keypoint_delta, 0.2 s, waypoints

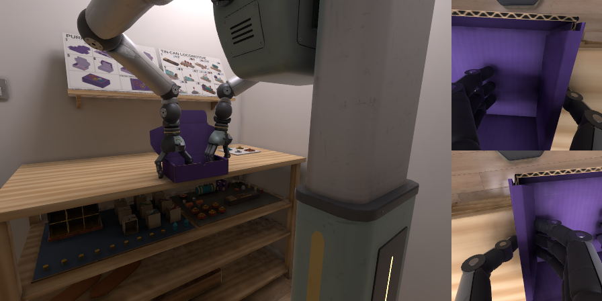R -36 230 934, -11 99 -8, -84 -14 -52, 17, tips 0 -18 142, 23 17 145, 0 17 145, -23 17 145. L -199 241 836, 3 100 1, -86 3 -51, 90, tips 0 55 145, 23 -53 147, 0 -53 146, -23 -53 146. Base. Camera 1059, 0 18 98, 100 -1 0

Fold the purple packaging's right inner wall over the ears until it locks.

R502500502488498492513502508t500522489i500489496m500489496r500488496 L502509500498497497490505493t500499500i500501500m500501501r500501501 B500500500
